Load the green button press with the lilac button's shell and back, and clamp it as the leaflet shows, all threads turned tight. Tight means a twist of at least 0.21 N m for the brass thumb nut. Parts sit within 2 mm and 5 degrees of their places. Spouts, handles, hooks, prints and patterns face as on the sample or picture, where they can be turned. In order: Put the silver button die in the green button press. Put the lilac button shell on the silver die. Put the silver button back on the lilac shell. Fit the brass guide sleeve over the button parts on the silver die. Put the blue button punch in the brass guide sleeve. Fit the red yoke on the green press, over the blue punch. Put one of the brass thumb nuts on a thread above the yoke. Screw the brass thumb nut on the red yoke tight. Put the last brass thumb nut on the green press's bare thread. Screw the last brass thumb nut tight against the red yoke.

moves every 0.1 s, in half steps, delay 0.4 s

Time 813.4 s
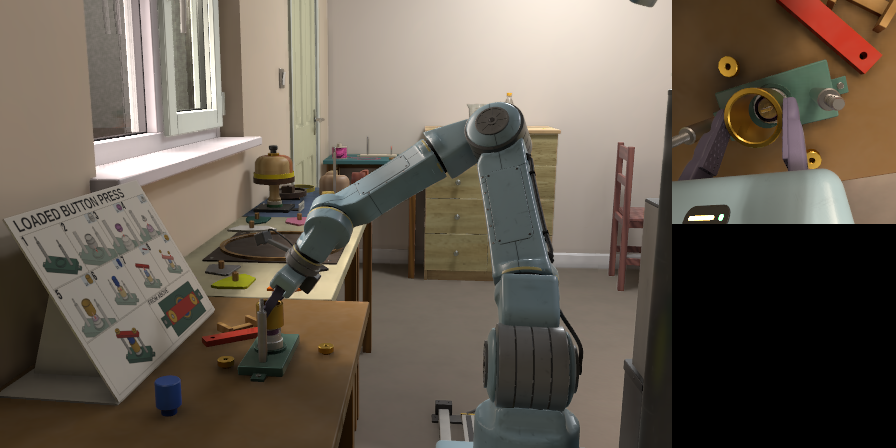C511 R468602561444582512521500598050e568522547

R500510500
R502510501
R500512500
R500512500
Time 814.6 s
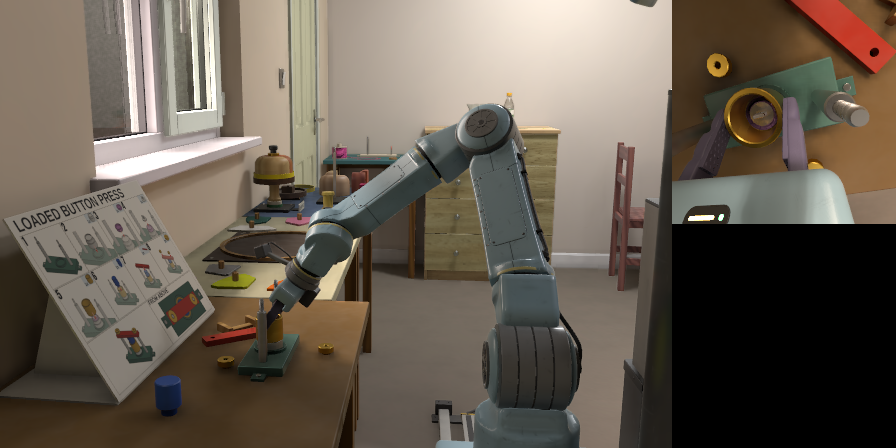C511 R468608561444582512521500598050e565523548

hold
hold
hold
hold
R501488503
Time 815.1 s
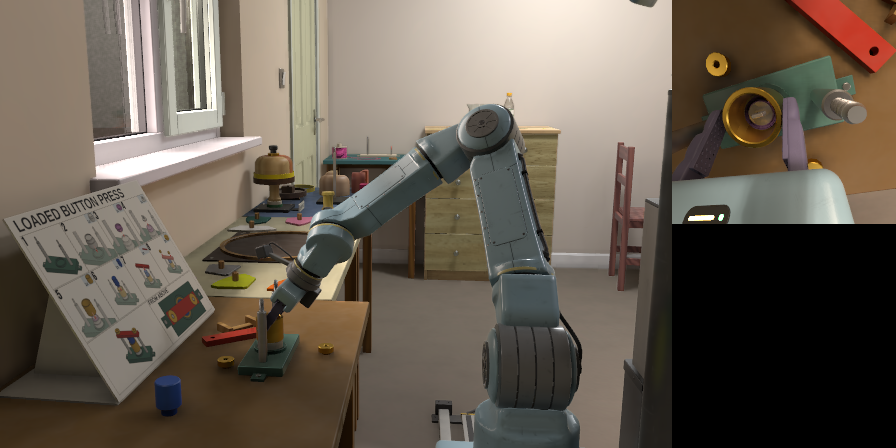C511 R468609561444582512521500598057e565523548

R501476504
R501468503
R499460502
R492444499
R480436491500500500494
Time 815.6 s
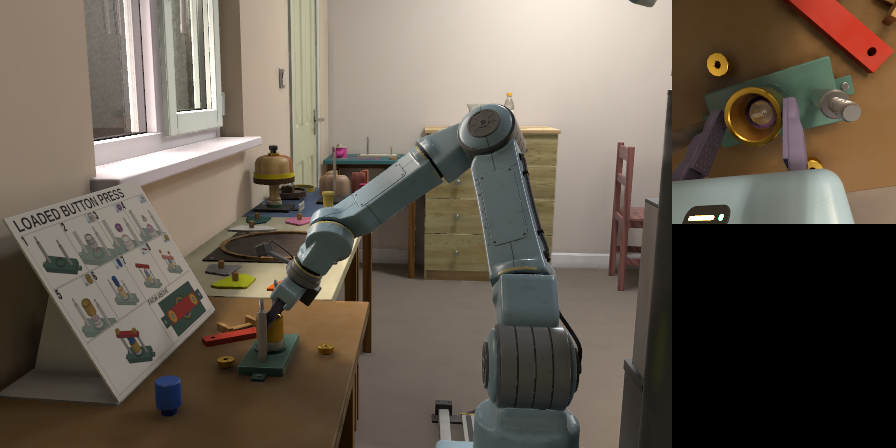C511 R468606562444582512521500598057e566523548

R458452469
R436474447
R430494432
R436508426
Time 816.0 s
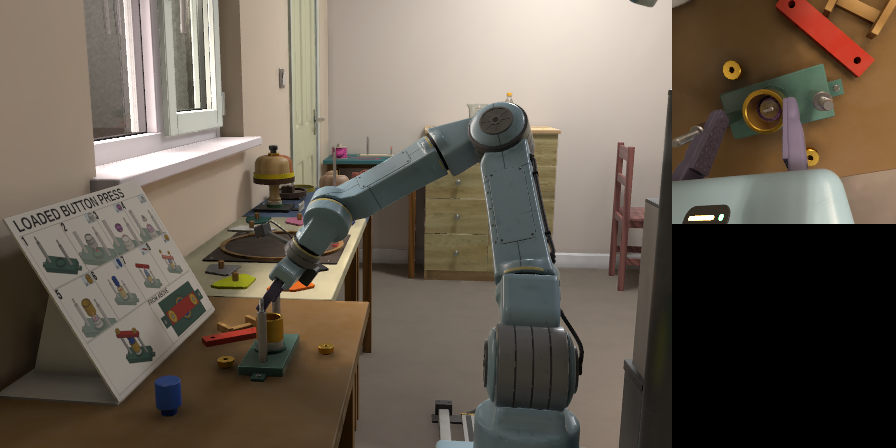C511 R466595561444582512521500598056e569521546

R440516421e426484469
R441520417e427488467
R450522418e431488462
R452522416e432490458
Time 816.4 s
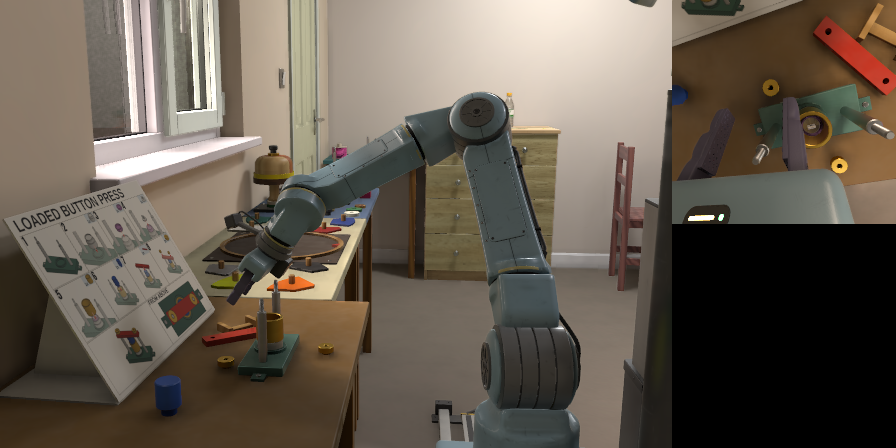C511 R453592547444582512521500598051e555517540

R454524413e432492458
R460524413501500503500e436496459
R469526418
R478526427
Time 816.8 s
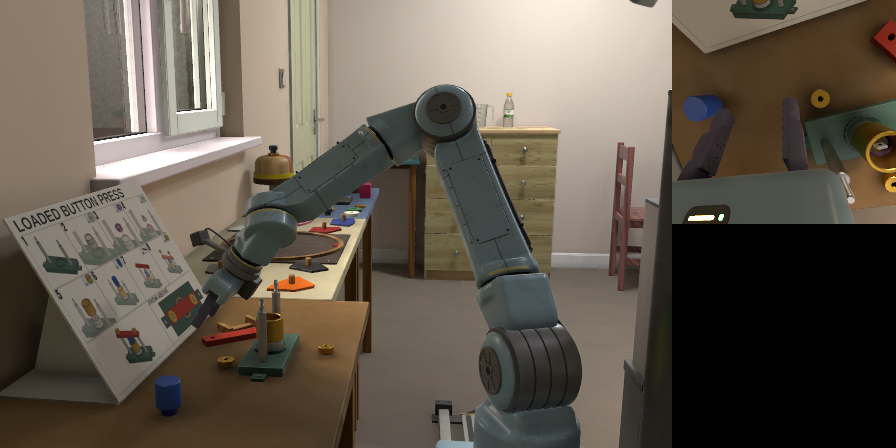C511 R441597529444582512521500598051e539514531

R491524446
R499520466
R501512484
hold
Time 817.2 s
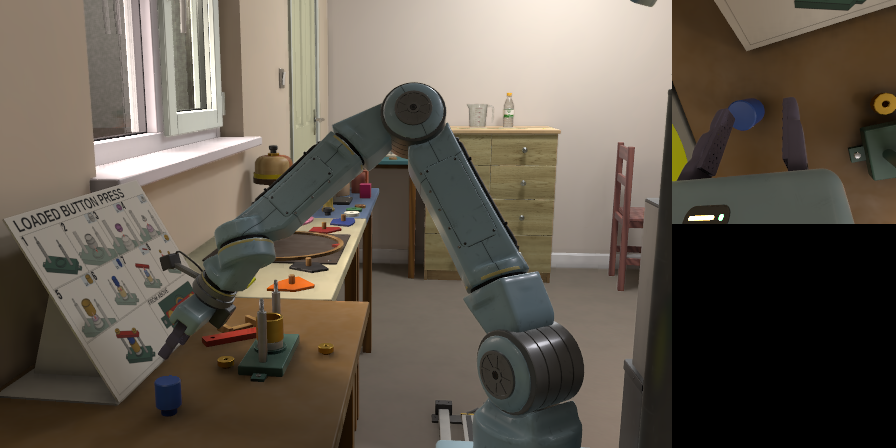C511 R434603511443582512521500598051e527514523

hold
hold
R499520497
R497540495
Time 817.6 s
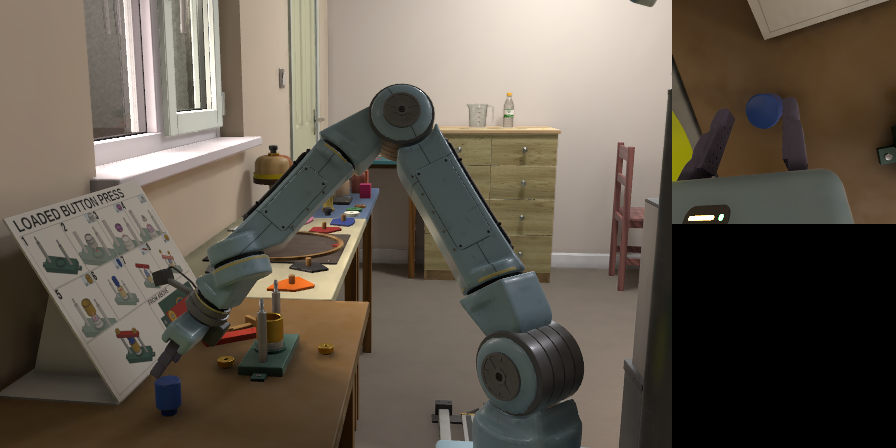C511 R434606506443582512521500598051e524514521

R496546492
R498536493
R499520496
R499508497
hold
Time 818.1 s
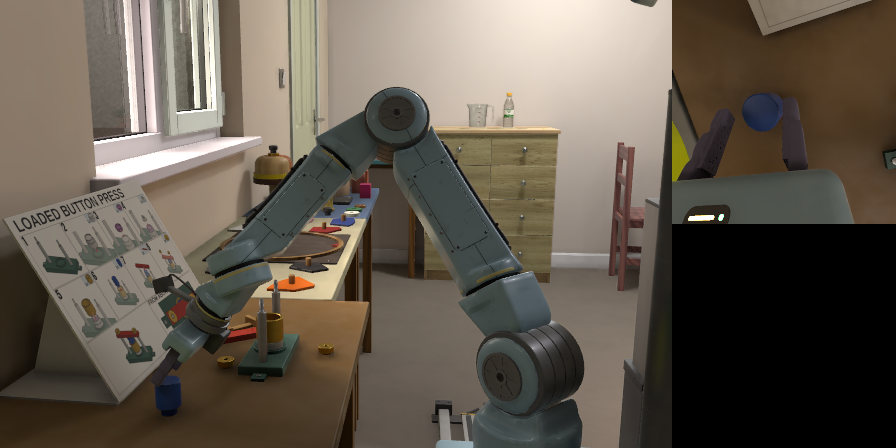C511 R433611506444582512521500598051e519517522

R500500500500500500483
hold
hold
hold
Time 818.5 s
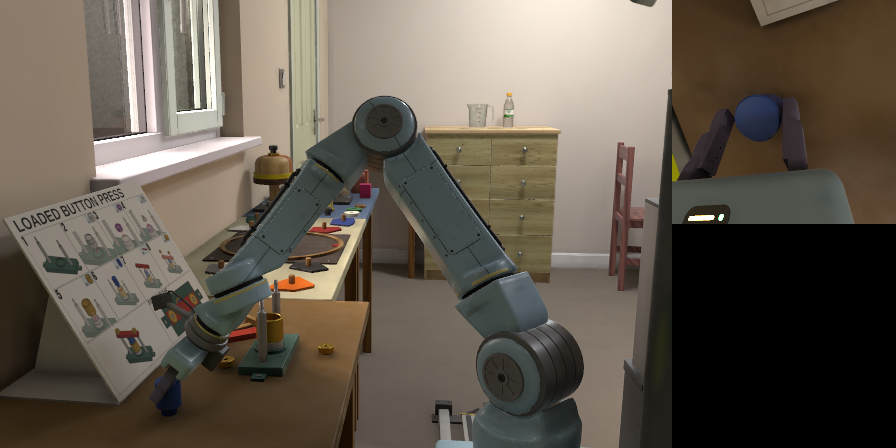C511 R433615505443582512521500598051e517519523

hold
hold
hold
hold
R500500500500500500492
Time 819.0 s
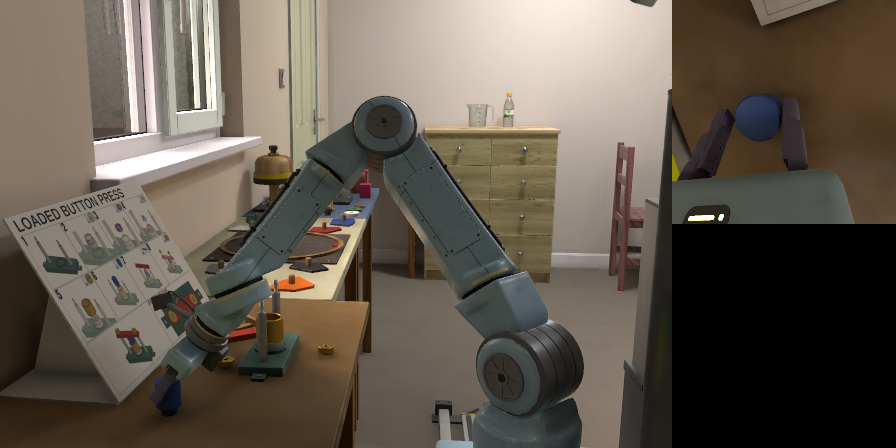C511 R433615505443582512521500598047e518519523

hold
hold
R500492500
R499482502500500500504
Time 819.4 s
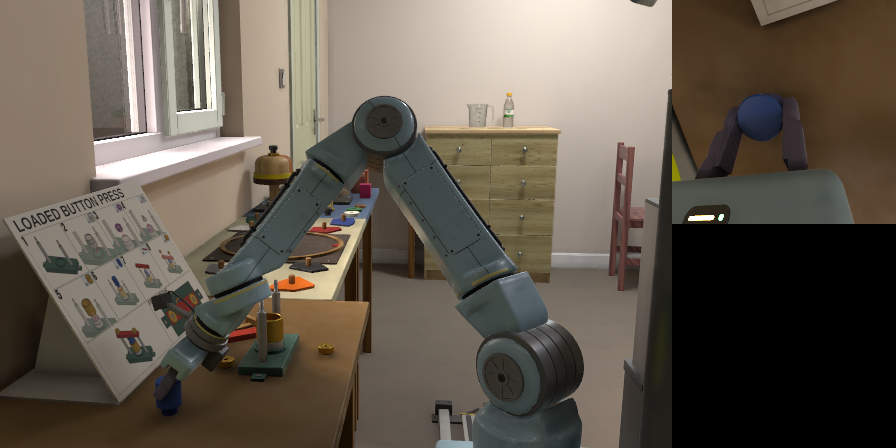C511 R433615505443582512521500598038e518519523

R499466510e523486495
R501454523500502500500e532482498
R511450550500504500500
R521454575500506500500
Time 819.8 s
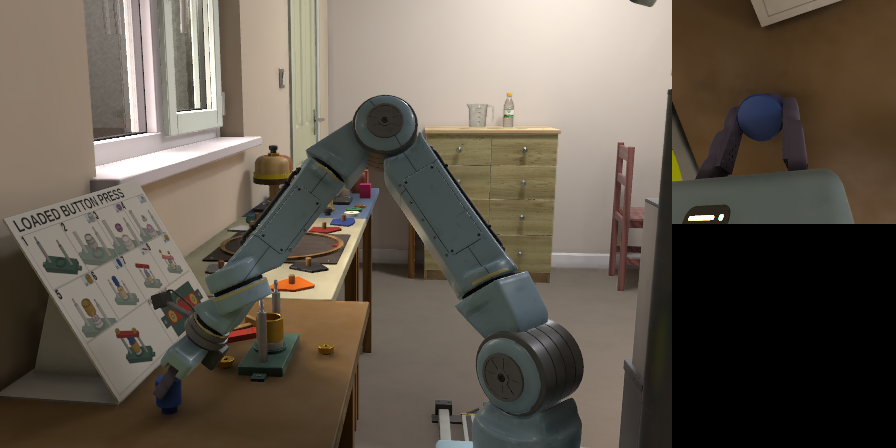C511 R433613505443582512521500598038e519518522

R533460589498506499500
R541464592500508500500
R548468590500508500500e567492527
R553472587500508500500e570498530
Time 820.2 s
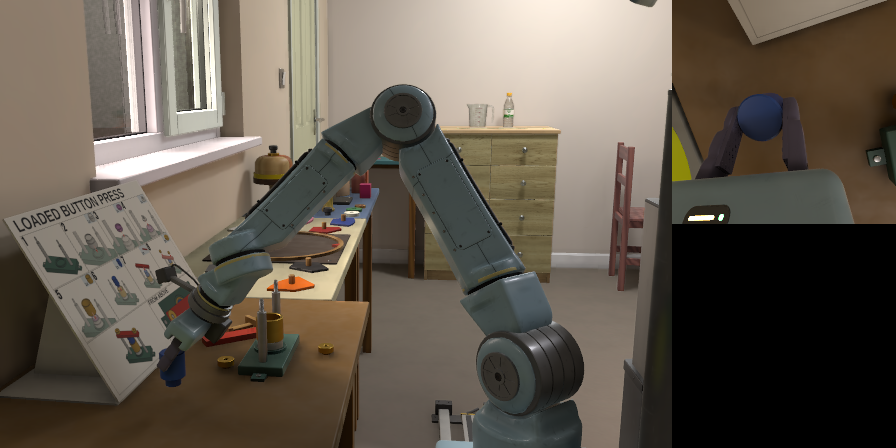C511 R435604515444582514524500597038e528513523

R558472589500508500500
R560474584500508500500
R564476581500508500500
R567480577501508498500
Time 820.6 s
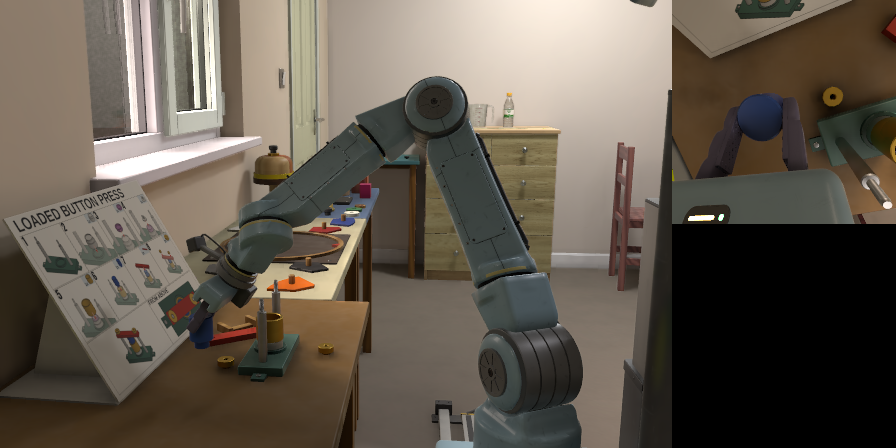C511 R445596535445582517530500596038e543511529

R569492565501508498500
R566506550500506500500
R544522527500504500500
R516530510
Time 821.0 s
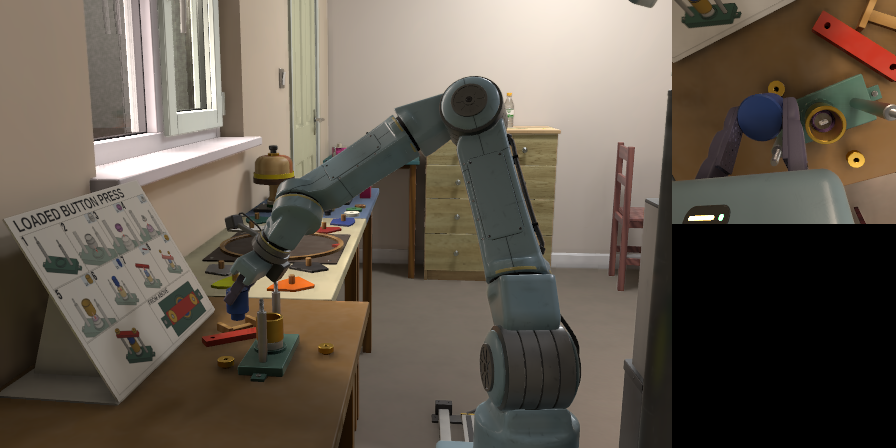C511 R459591553446582520535500594038e558512533

R501522498
hold
hold
hold
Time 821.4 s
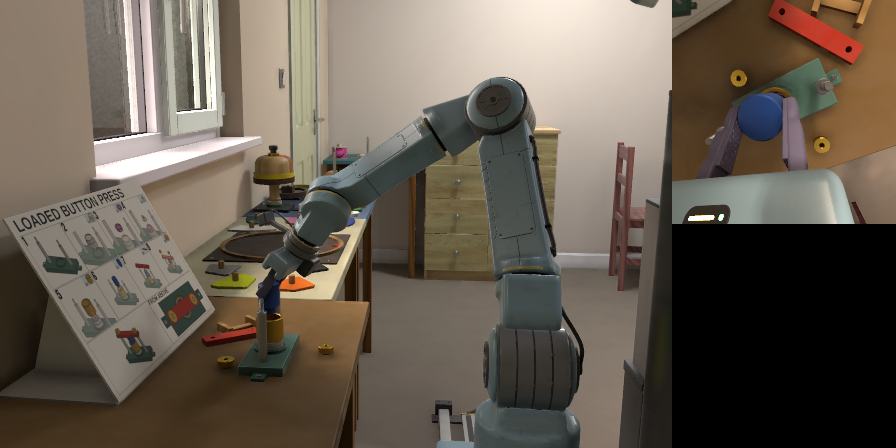C511 R468595560447582522538500593038e564512534

R500502500
R499506502
R499510502
R498510499
R500510500
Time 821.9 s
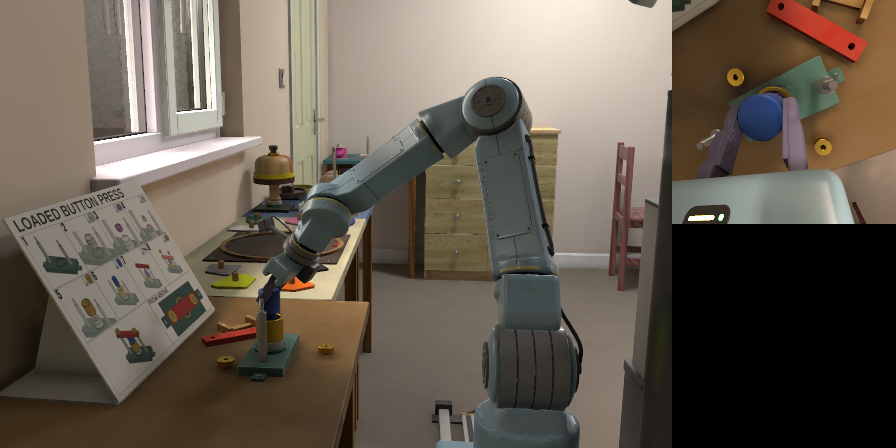C511 R468595559447582522538500593038e564512534

R500510500
R500512500
R500512500
R500510500
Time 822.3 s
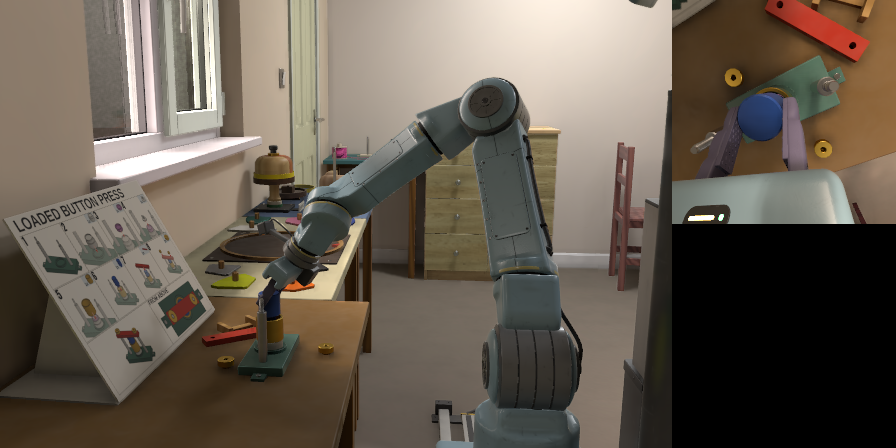C511 R468598560447582522538500593038e562512534

R500510500
R500508500
hold
hold
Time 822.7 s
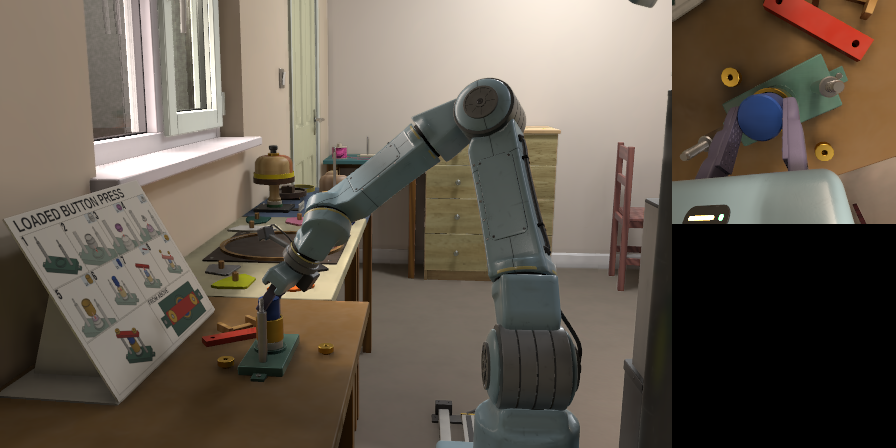C511 R468600560447582522538500593038e561512534

hold
R503502499500500500510
R502502501500500500507
hold
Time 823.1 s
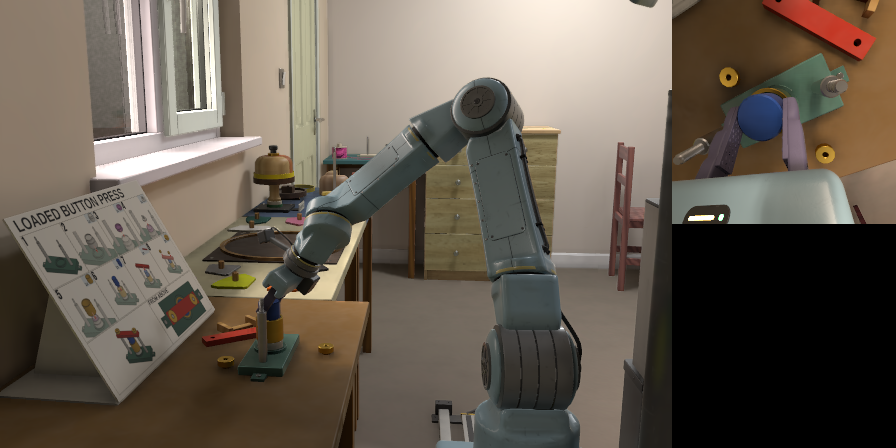C511 R468601560446582522538500593038e560512534

hold
hold
hold
R501490503
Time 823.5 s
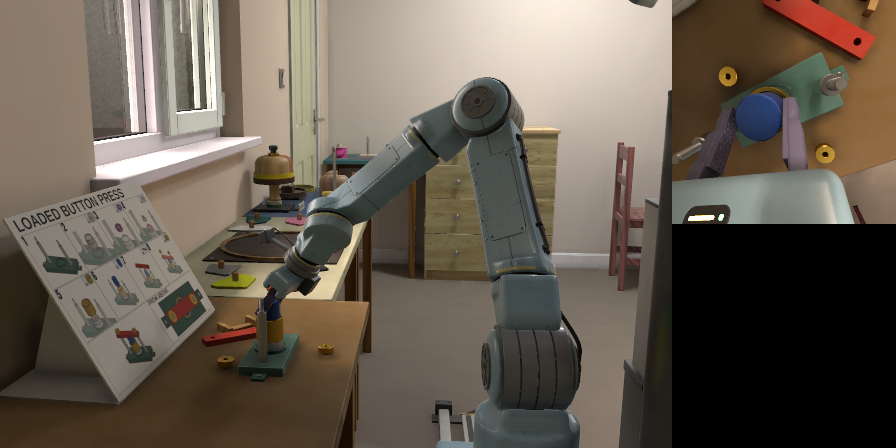C511 R468601560446582522538500593045e560512534

R503478505
R501466503
R498462499500504500500
R485470499499526497500
R470478501499550497497e434470444
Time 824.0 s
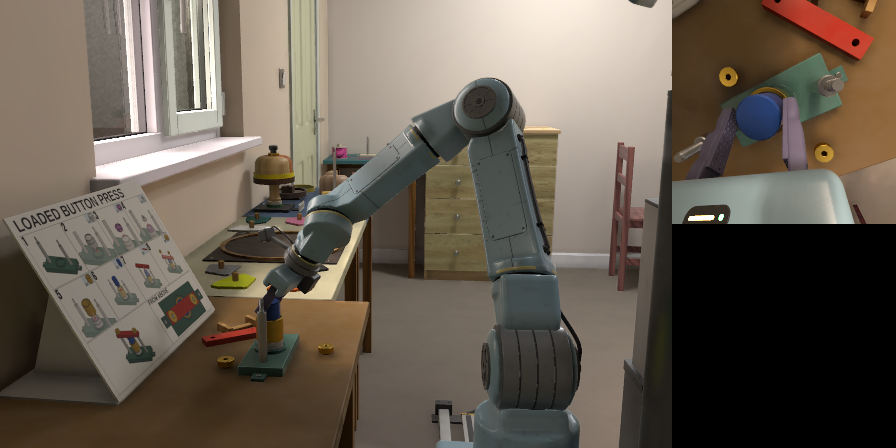C511 R468599560446582522538500593045e562512534

R467492504500562500500e424478451
R479508512500564500500e429494472
R480516514500562500500e432506490
R480522516500570500500e425518504
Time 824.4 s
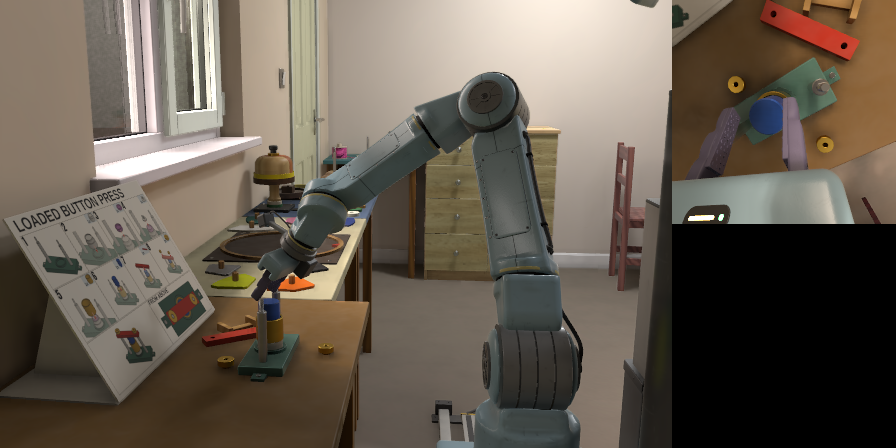C511 R465593560453583531555500584045e557508527

R482530521498584499500e411532512
R482538523498594499500e401544517
R483538524498598499500e398556520
R485540527498602499500e399566523
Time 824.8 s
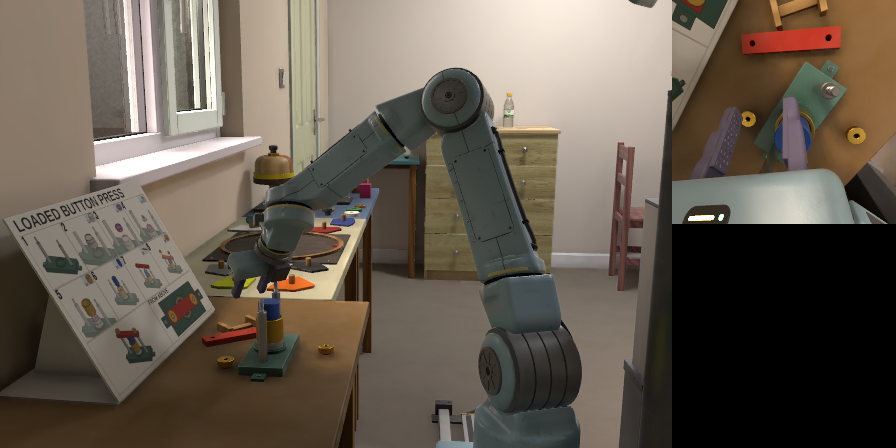C511 R461595563473583549588500548042e542509524

R487542527498600499500e405574525
R490544528498598499500e413578526
R494546532499600502500e423586529
R498544531499584502500e442578529
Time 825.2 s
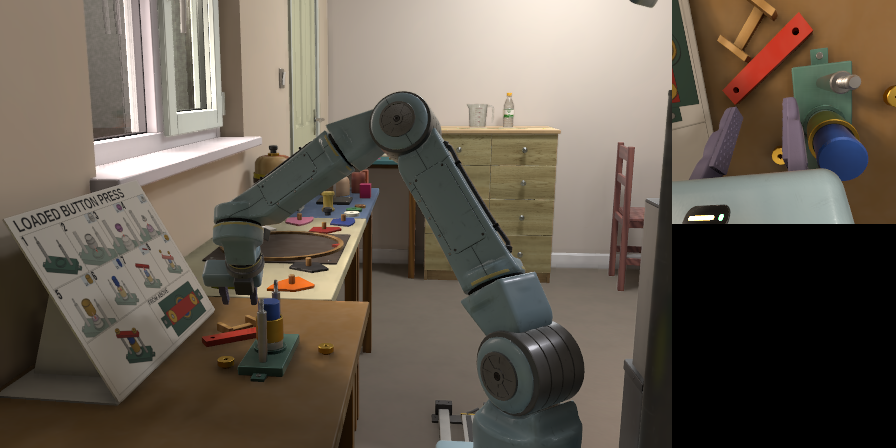C511 R457604569512584553597500477042e521521529

R504538527498558499500e466562526
R505524516500530500500e483534518
R504512508500512500500
hold
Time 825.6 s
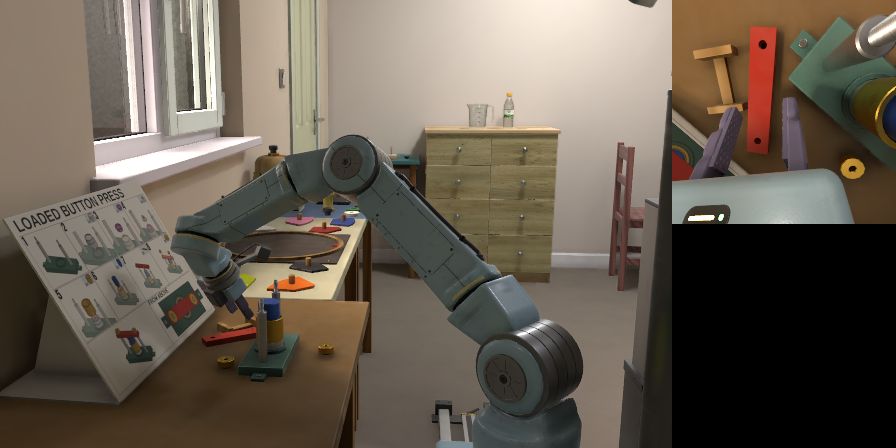C511 R456613576543585531558500419042e505538534

hold
R499514504500498500496
R498528506
R497532508
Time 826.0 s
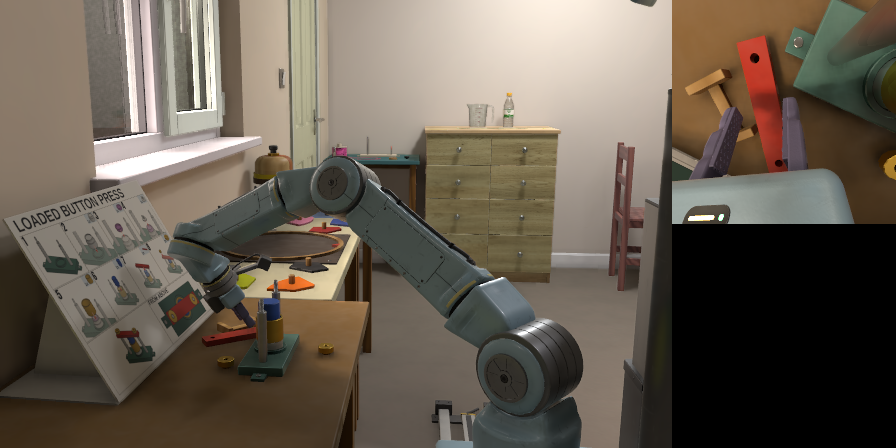C511 R456616578547585524546500411042e503543537

R497524508
R499514504
hold
hold
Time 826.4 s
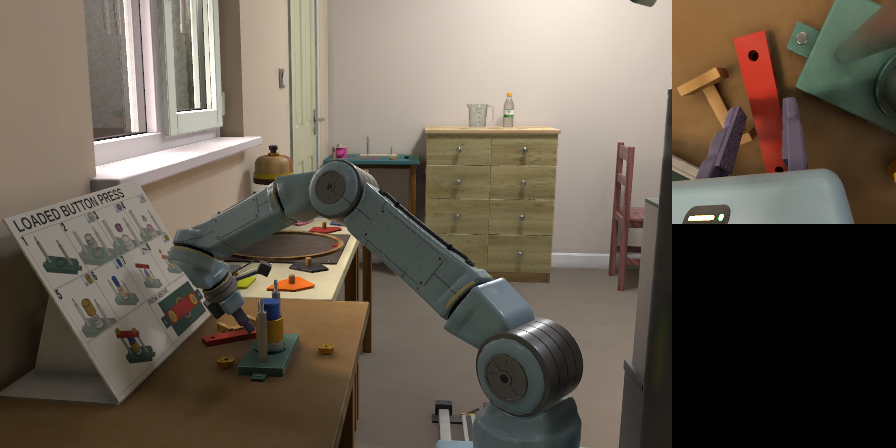C511 R456621579547585524547500412038e502545538

R500498500500500500483
hold
hold
hold
